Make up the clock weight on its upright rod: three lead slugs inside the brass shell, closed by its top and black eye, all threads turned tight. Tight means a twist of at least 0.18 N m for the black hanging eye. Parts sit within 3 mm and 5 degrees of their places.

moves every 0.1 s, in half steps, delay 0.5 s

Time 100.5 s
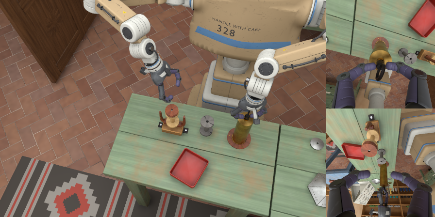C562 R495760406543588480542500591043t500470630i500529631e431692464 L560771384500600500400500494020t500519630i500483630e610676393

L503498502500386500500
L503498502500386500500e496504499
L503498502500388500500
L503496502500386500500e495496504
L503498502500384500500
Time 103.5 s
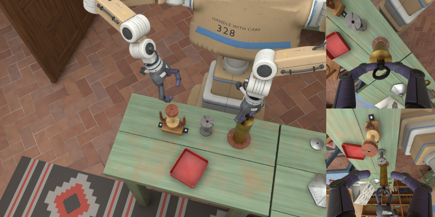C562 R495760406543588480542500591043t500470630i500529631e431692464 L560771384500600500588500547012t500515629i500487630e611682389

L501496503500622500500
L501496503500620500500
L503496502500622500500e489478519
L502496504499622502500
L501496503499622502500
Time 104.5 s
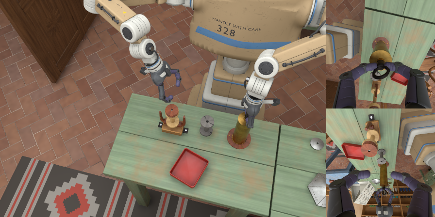C562 R495760406543588480542500591043t500470630i500529631e431692464 L561771384500600500486500401012t500515630i500487630e608671396

L502496504500620500500e499508494
L503496502499620502500
L503496502499622502500e501502498
L503496502500622500500e499506497
L503496502500620500500e499504497
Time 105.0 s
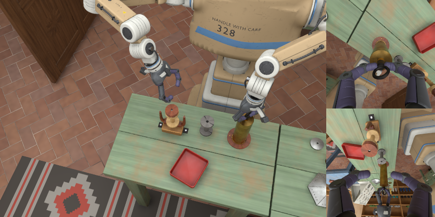C562 R495760406543588480542500591043t500470630i500529631e431692464 L561771384500600500405500468012t500515630i500486630e607669399

L503496502502618501500e499504497
L503496502502620501500
L503496502500620500500
L502496501500614500500
L502496501500574500500
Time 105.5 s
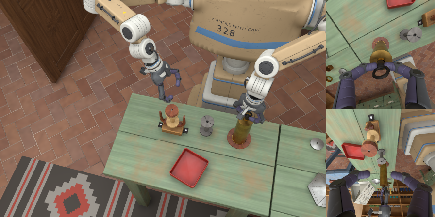C562 R495760406543588480542500591043t500470630i500529631e431692464 L561771384500600500429500570012t500515630i500486630e607670398

hold
L503496502502504501500
hold
hold
hold
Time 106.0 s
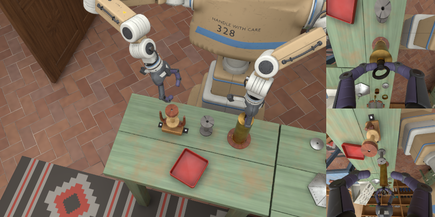C562 R495760406543588480542500591043t500470630i500529631e431692464 L560771384501600500527500596012t500515630i500486630e605668401

hold
hold
hold
hold
L503496502500494500500t500491495i500514492
L503496502500484500500t500500499i500501500
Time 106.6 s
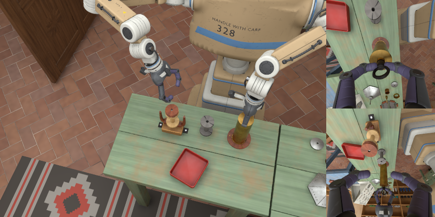C562 R495760406543588480542500591043t500470630i500529631e431692464 L560771384500600500539500592012t500515630i500486630e605667401

L503496502500460500500t500502500i500498500
L503496502500432500500t500504500i500496500
L503496502500404500500t500504500i500496500
L503496502500386500500
L503498502500380500500i500498500
L503498502500380500500
L502498501500380500500
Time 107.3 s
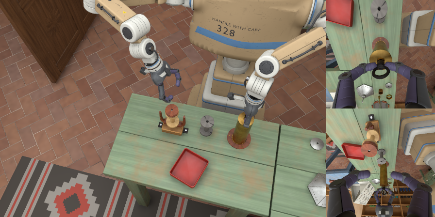C562 R495760406543588480542500591043t500470630i500529631e431692464 L561771384500600500520500598016t500517630i500484631e606668400

L502498501500376500500
L503498502500380500500t500499500
L503498502498382499500
L503498502498380499500e500516490
L503498502500378500500
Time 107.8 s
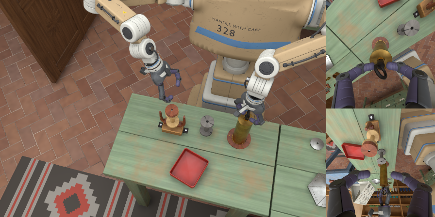C562 R495760406543588480542500591043t500470630i500529631e431692464 L561771384500600500426500567023t500520630i500481631e609672396

L503498502500380500500
L503498502500378500500
L502498501500378500500
L502498501500376500500e498510496
L502498504500378500500e494502501
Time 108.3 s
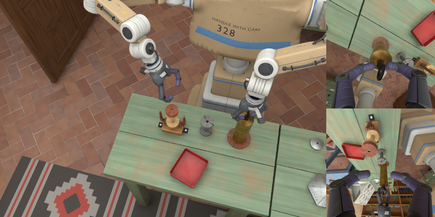C562 R495760406543588480542500591043t500470630i500529631e431692464 L561771384500600500406500465022t500519630i500481631e611678391

L502496504500380500500e496498502
L503492502500380500500e497500501
L503488502500380500500e498496503
L503484502500392500500e499492504
L503482502500412500500e499492504
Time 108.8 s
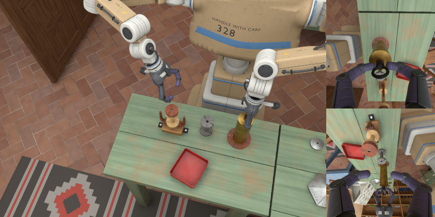C562 R495760406543588480542500591043t500470630i500529631e431692464 L561771384500600500490500401022t500519630i500481631e612682388

L502482501500442500500e499490504
L503486502500464500500e497486508
L503492502500482500500e498490506
hold
hold
